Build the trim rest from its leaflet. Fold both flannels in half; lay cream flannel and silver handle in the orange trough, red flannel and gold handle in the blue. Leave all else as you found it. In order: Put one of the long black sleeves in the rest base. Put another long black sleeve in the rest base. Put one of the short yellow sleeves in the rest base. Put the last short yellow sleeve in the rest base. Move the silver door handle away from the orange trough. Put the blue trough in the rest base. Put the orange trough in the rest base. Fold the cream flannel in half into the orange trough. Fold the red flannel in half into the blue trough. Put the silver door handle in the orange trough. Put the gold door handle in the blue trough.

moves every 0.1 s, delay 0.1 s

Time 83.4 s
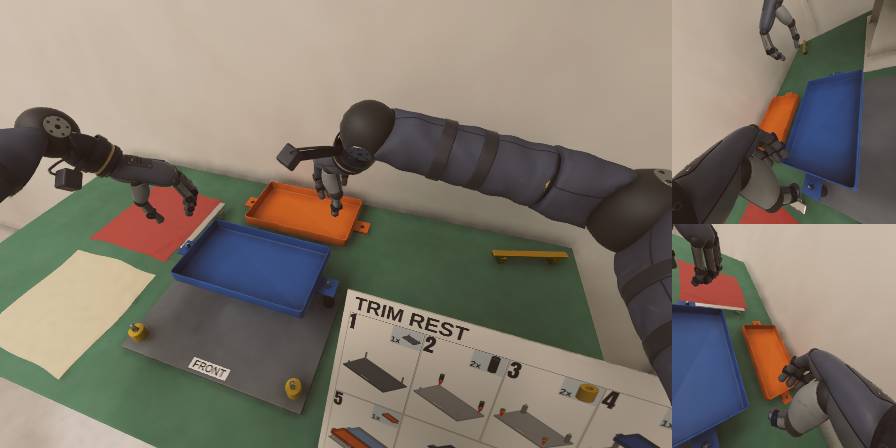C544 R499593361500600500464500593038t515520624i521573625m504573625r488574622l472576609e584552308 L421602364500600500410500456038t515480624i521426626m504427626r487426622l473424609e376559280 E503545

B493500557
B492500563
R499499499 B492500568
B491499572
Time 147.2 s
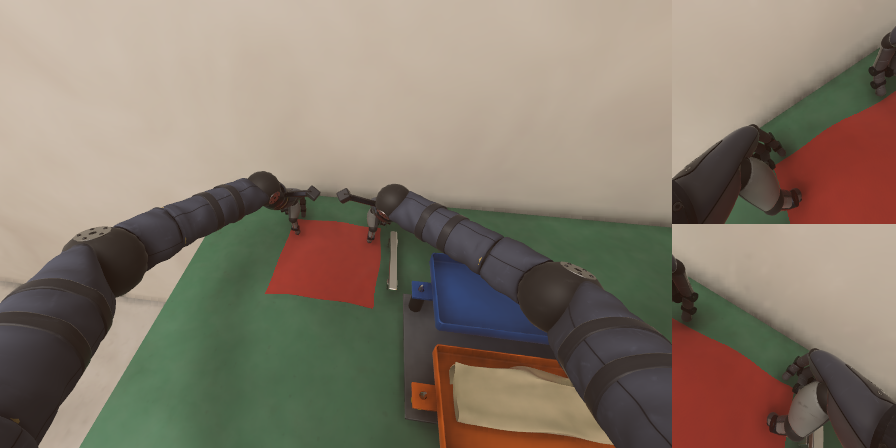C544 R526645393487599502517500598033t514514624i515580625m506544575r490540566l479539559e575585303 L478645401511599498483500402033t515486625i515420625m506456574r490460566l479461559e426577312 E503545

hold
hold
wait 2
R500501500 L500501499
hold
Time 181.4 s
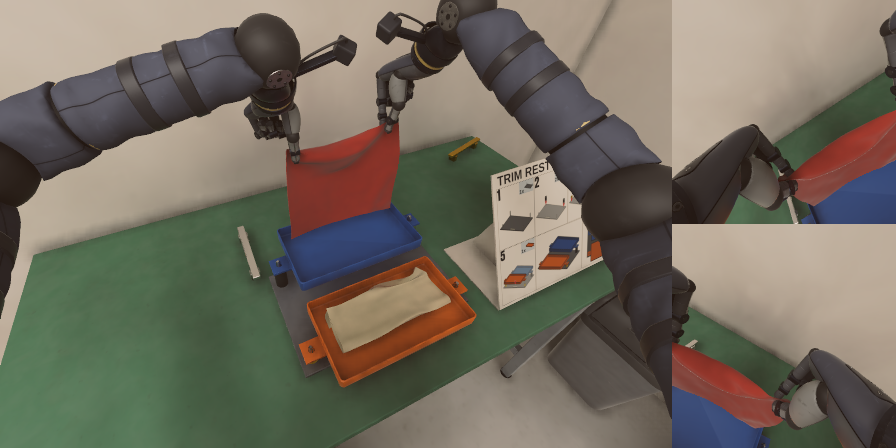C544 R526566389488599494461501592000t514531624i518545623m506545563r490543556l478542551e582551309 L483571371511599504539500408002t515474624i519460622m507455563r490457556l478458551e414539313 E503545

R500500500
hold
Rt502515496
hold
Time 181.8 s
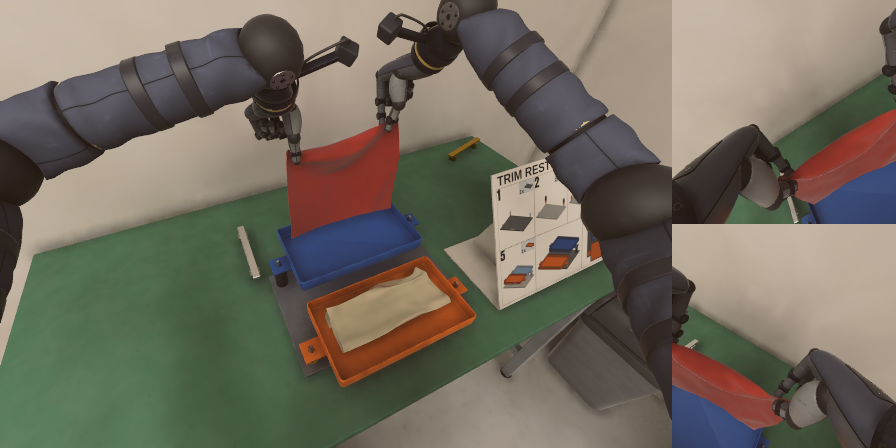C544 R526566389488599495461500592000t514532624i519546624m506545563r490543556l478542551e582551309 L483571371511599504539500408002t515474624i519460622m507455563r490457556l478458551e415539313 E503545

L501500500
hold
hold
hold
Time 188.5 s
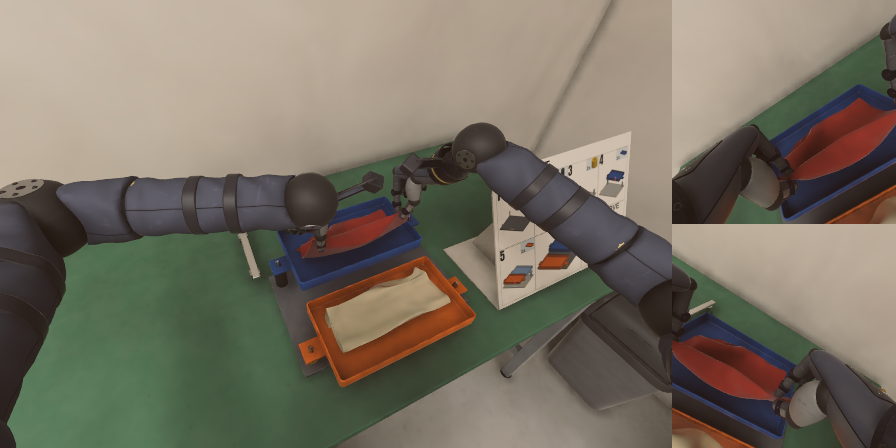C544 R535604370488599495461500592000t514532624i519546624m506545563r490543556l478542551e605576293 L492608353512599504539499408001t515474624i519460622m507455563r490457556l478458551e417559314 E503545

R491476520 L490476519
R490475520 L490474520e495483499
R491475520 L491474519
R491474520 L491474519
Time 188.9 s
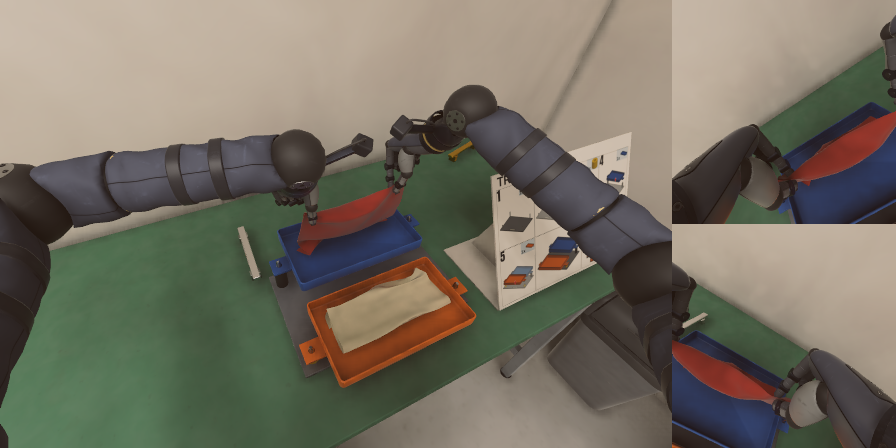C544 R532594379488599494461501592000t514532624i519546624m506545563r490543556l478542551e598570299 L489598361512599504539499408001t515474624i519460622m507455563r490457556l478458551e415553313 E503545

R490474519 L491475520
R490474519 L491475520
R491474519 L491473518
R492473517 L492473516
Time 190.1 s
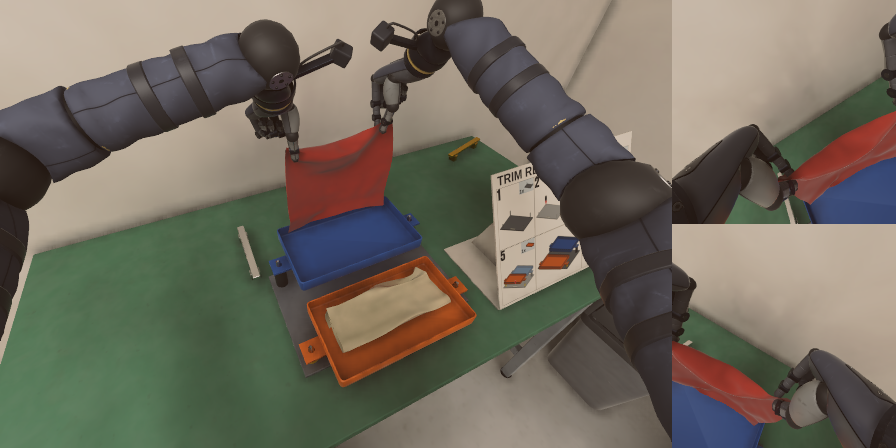C544 R524570394488599495461500592000t514532624i519546624m506545563r490543556l478542551e577551310 L481574377512599504539499408001t515474624i519460622m507455563r490457556l478458551e415540313 E503545

hold
hold
hold
hold
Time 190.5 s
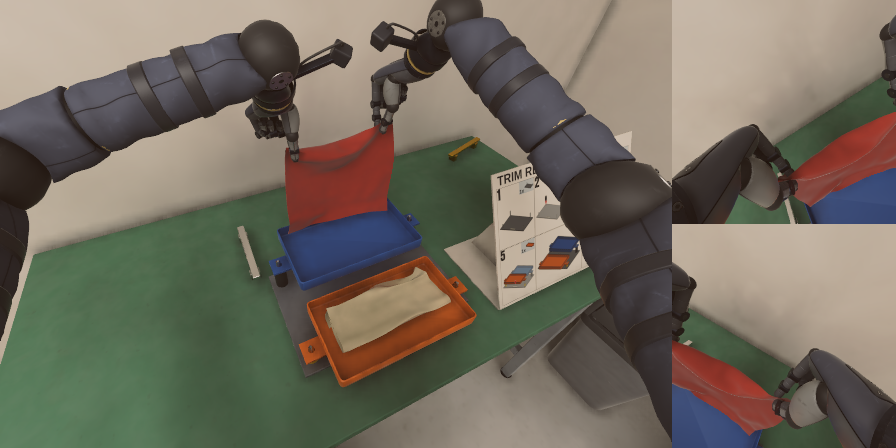C544 R524570394488599495461500592000t514532624i519546624m506545563r490543556l478542551e577551310 L481574377512599504539499408001t515474624i519460622m507455563r490457556l478458551e415540313 E503545

hold
hold
hold
hold
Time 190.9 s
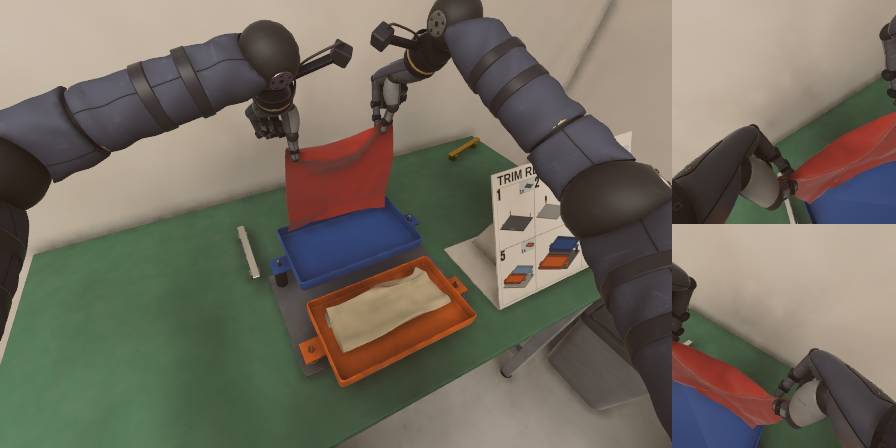C544 R524570394488599495461500592000t514532624i519546624m506545563r490543556l478542551e577551310 L482574377512599504539499408001t515474624i519460622m507455563r490457556l478458551e415541313 E503545

hold
R500500500
hold
hold
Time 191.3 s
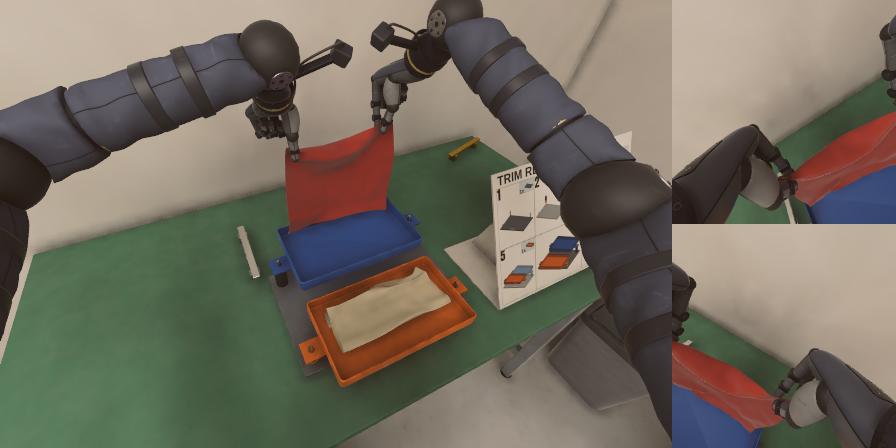C544 R525570394488599495461500592000t514532624i519546624m506545563r490543556l478542551e577551310 L482574377512599504539499408001t515474624i519460622m507455563r490457556l478458551e415541313 E503545

hold
hold
hold
hold
R500505499e503500500 L500505499
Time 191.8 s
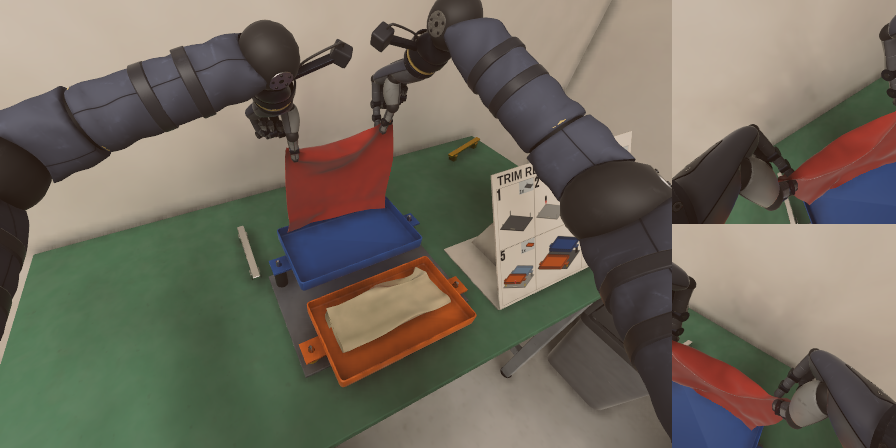C544 R524570394488599495461500592000t514532624i519546624m506545563r490543556l478542551e577551310 L482574377512599504539499408001t515474624i519460622m507455563r490457556l478458551e415541313 E503545

R499511498 L499511498
R500515496 L499516497
R502516493 L500518496
R504515489 L503518492
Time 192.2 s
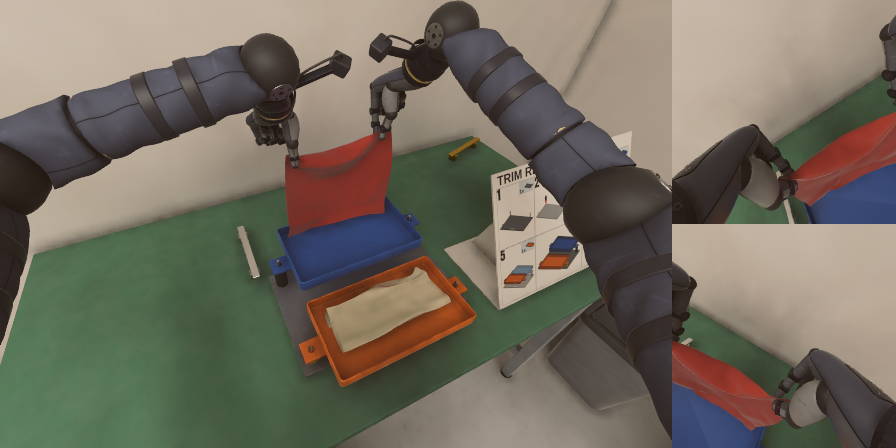C544 R524574393489599495461500592000t514532624i519546624m506545563r490543556l478542551e579553310 L481578376512599504539499408001t515474624i519460622m507455563r490457556l478458551e414543313 E503545

R507514485 L506517487
R508513483 L507514483
R508512483t503516495i502485494 L508512482
R507514484t502515495i501487494 L508513484
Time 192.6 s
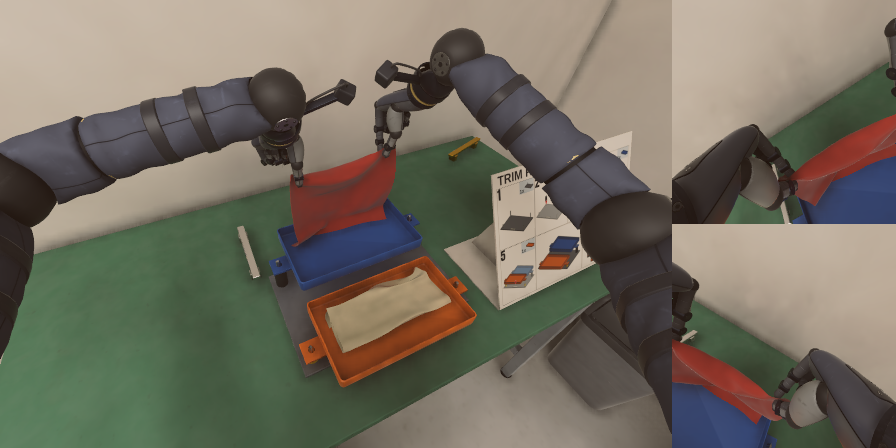C544 R527580387489599495461500592000t514532624i519546624m506545563r490543556l478542551e587560307 L483585371512599504539499408001t515474624i519460622m507455563r490457556l478458551e413547313 E503545

R506516486 L507516485e502505501
R506517487t503516495 L506518485e501504501
R506517487 L506518486
R506516487 L506517487
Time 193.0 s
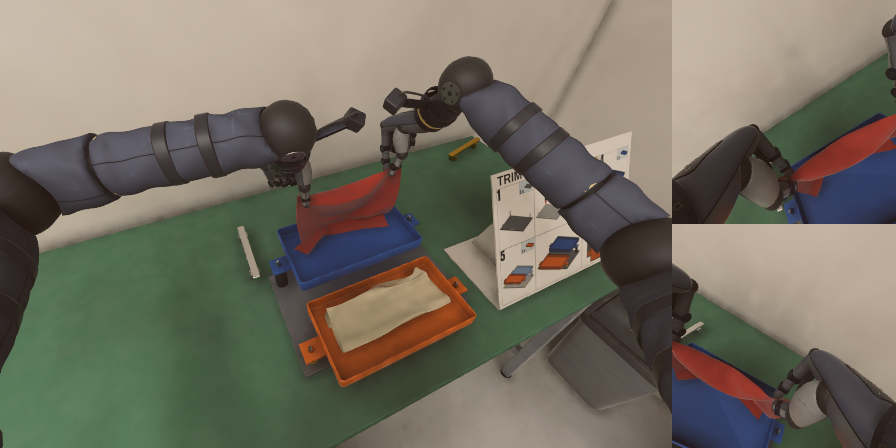C544 R530588381488599495461500592000t514531624i519545624m506545563r490543556l478542551e594566303 L486593364512599504539499408001t515474624i519460622m507455563r490457556l478458551e414549313 E503545

R506516486 L506517486
R506517486 L506517486
R506517487 L507517486
R506517488 L507518486
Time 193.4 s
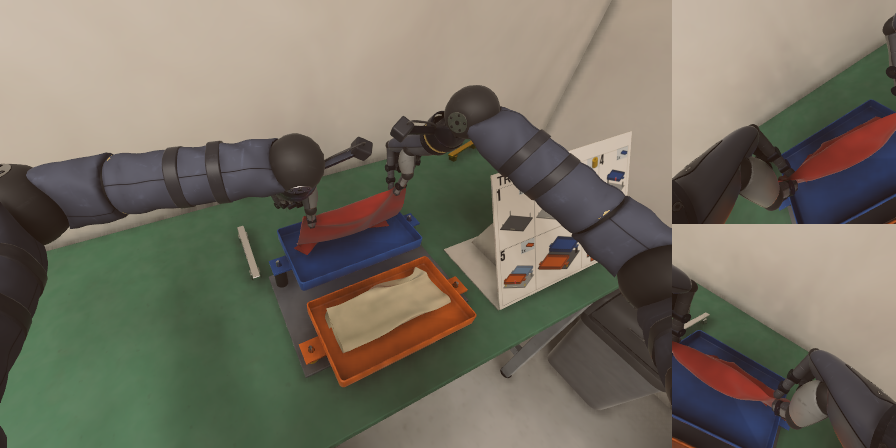C544 R532595375488599495461500592000t514531624i519545624m506545563r490543556l478542551e599571298 L489600358512599504539500408001t515474624i519460622m507455563r490457556l478458551e414554313 E503545

R506517487 L506517487
R506515488 L505515488
R504512490e510502492 L505513490
R504510492e508502493 L504511491
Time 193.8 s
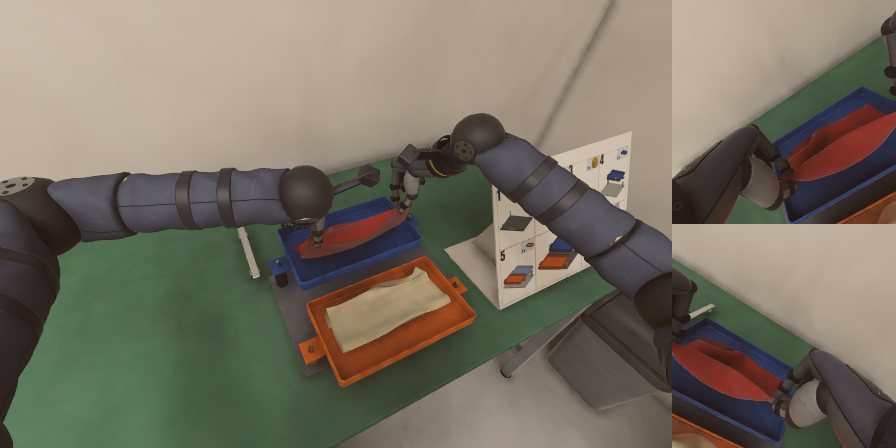C544 R535602369488599495461500592000t514531624i519545624m506545563r490543556l478542551e604575293 L492608352512599504539499408001t515474624i519460622m507455563r490457556l478458551e416558313 E503545

R503508493 L503509493
R501505496 L502505496
hold
hold
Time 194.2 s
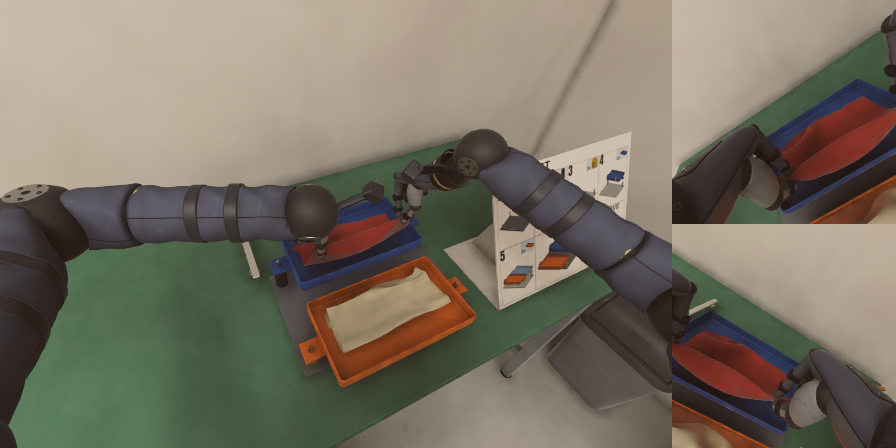C544 R536606367488599495461500592000t514531624i519545624m506545563r490543556l478542551e607576291 L493612349512599504539499408001t515474624i519460622m507455563r490457556l478458551e417560314 E503545

R500500500
hold
R501500499 L500500499
R503500494 L502499495
R505499488 L504499491
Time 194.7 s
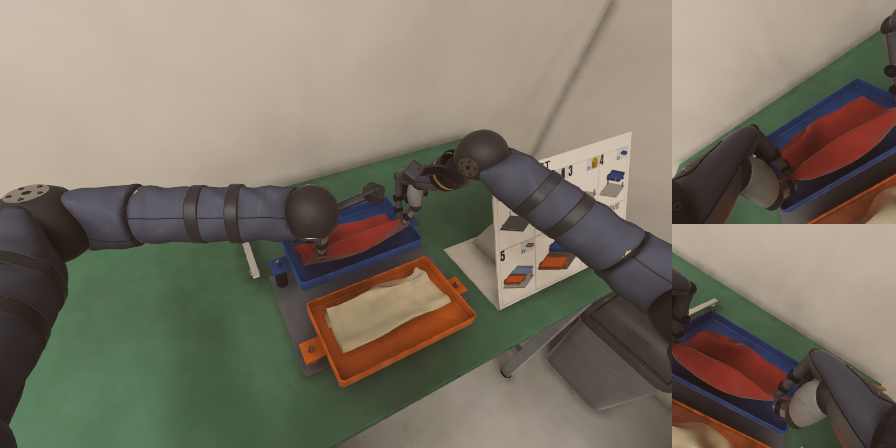C544 R536606366488599495461500592000t514531624i519545624m506545563r490543556l478542551e607576291 L493612349512599504539499408001t515474624i519460622m507455563r490457556l478458551e417560314 E503545

R507499485 L506498488e504498502
R508499483 L506498486e506498502
R508499483 L506498486e506500502
R507500484 L506499486e507501502
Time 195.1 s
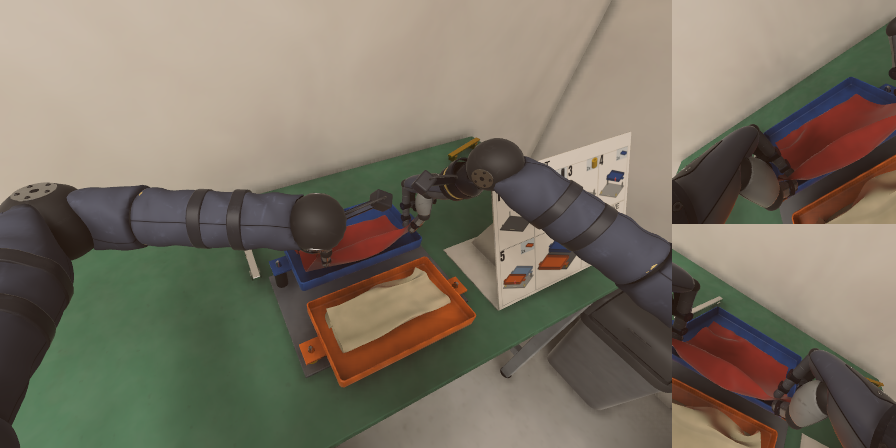C544 R539606359488599495461500592000t514531624i519545624m506545563r490543556l478542551e611577287 L496611343512599504539499408001t515474624i519460622m507455563r490457556l478458551e419560314 E503545

R506500485 L506499488e506501502
R506499487 L504499490e507499502
L502499494e504500501
R501500498
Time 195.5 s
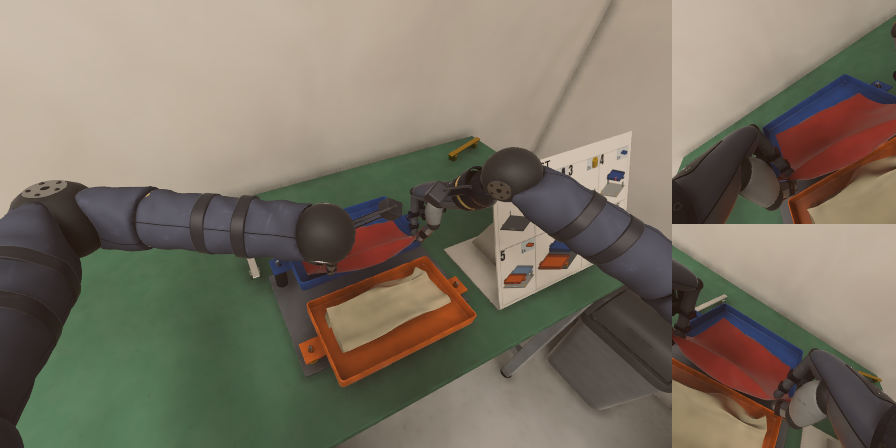C544 R542605353488599495461500592000t514531624i519545624m506545563r490543556l478542551e616576282 L498610338512599504539499408001t515474624i519460622m507455563r490457556l478458551e421560315 E503545

hold
hold
L500500500
hold
R500499501 L500499500
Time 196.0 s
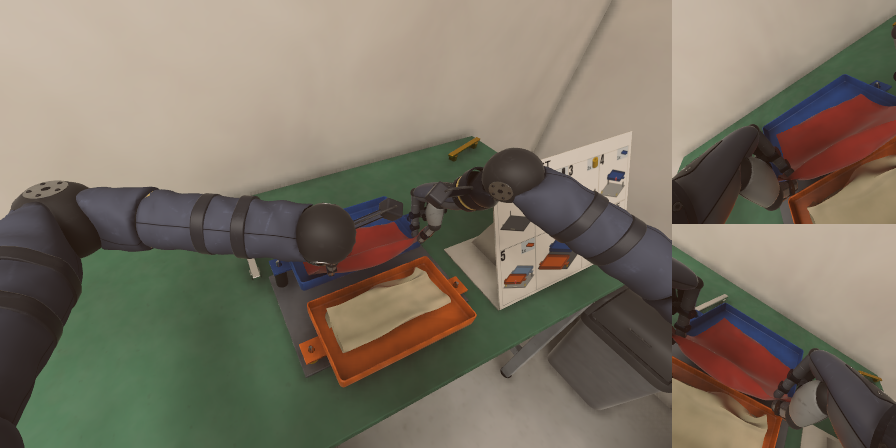C544 R542606353488599495461500592000t514531624i519545624m506545563r490543556l478542551e617576282 L498610338512599504539499408001t515474624i519460622m507455563r490457556l478458551e421560315 E503545

R497494505 L498495505
R494489510 L495490510
R493486514 L493486513
R492485517 L492484515
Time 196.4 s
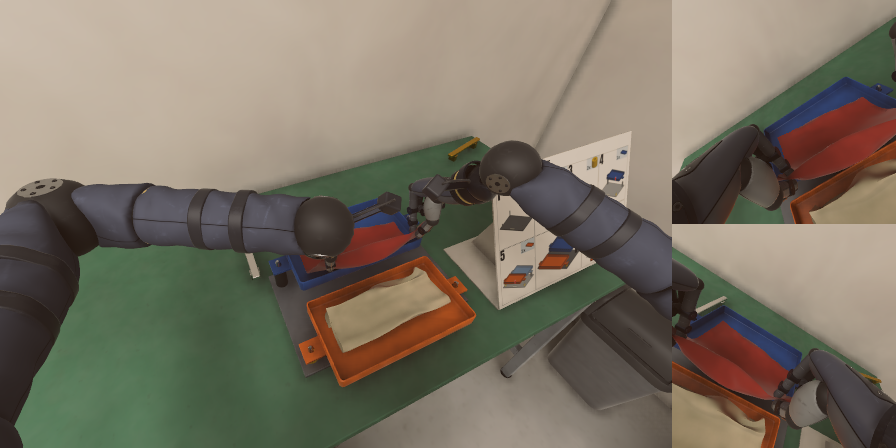C544 R541603355488599495461500592000t514531624i519545624m506545563r490543556l478542551e614576284 L497608340512599504539499408001t515474624i519460622m507455563r490457556l478458551e420559315 E503545

R491482519 L492483517
R490480520 L491480519
R490478522 L490479521
R489477523 L489478522e493484498
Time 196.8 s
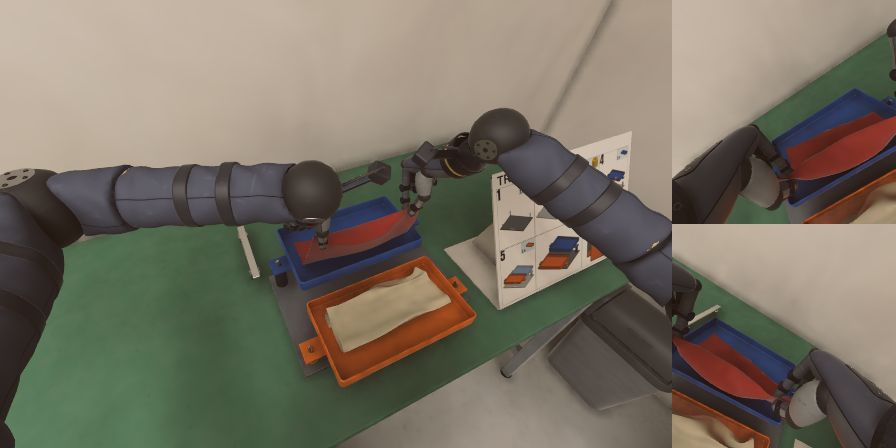C544 R537595364488599494461501592000t514531624i519545624m506545563r490543556l478542551e608572291 L493600348512599504539499408001t515474624i519460622m507455563r490457556l478458551e417555314 E503545

R488477524 L489477522
R488477524 L489476522
R489477524 L489476522
R489476523t502517495i501486494 L489476522
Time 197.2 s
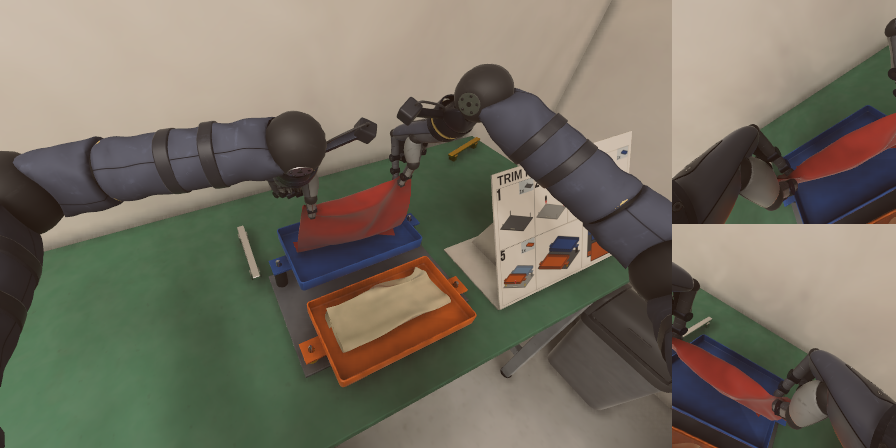C544 R532585374488599494461501592000t514531624i519545624m506545563r490543556l478542551e599566300 L489590358512599504539499408001t515474624i519460622m507455563r490457556l478458551e414549313 E503545

R489475522 L490476521
R489475521t503520493i502483491 L490476520
R489476522t503516495i502489495 L489477521
R489477522 L489479522
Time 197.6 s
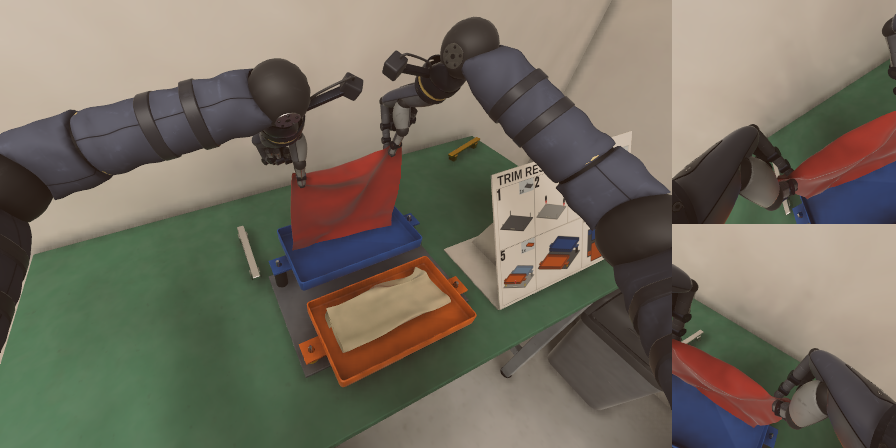C544 R527574385488599494461501592000t513531625i518544623m506545563r490543556l478542551e588557307 L484580368512599504539499408001t515474624i519460622m507455563r490457556l478458551e414544313 E503545

R488483523t503519494i503485493 L489486522
R488489524t504522493i504482491 L489491522e503493501
R489495522t504525491i504480489 L490495521
R490498520t505528489i505478487 L491499519
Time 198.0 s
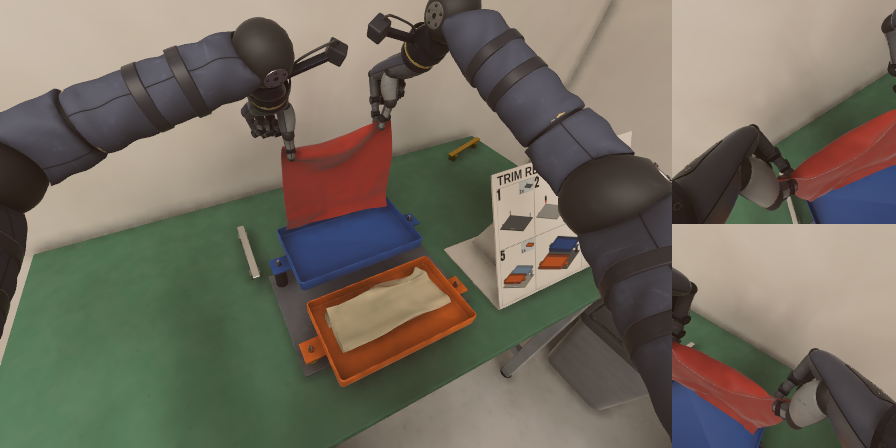C544 R522567395488599494461501592000t513531625i518544623m506545563r490543556l478542551e574548311 L479573378512599504539499408001t515474624i519460622m507455563r490457556l478458551e414541313 E503545

R492499517t505531487i505475485 L492501516
R493500514t505532486i506474483 L493500513
R494500511 L495500510
R496499508 L497500507
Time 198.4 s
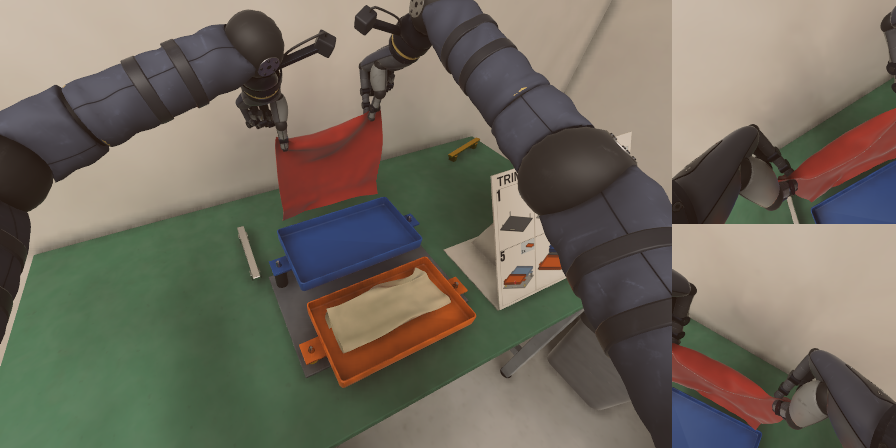C544 R519567403488599494461501592000t513531624i518544623m506545563r490543556l478542551e560542312 L476573385512599504539499408001t515474624i519460622m507455563r490457556l478458551e415541313 E503545

L498499503
R500500501t505529489i505476486
Rt503521493i503483491m500500499
Rt503515496i502488495 L501500500
